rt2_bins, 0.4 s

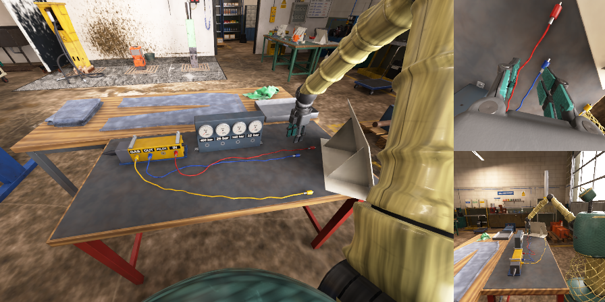R 678 -606 110, 1 -6 -100, -100 -2 -1, 45. Base. Head -20 41. Camera 130 -30 616, 71 -26 -65, -34 -94 0

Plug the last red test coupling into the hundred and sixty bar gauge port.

0 121 68 104 128 128 101 152 128 128 128 128 128
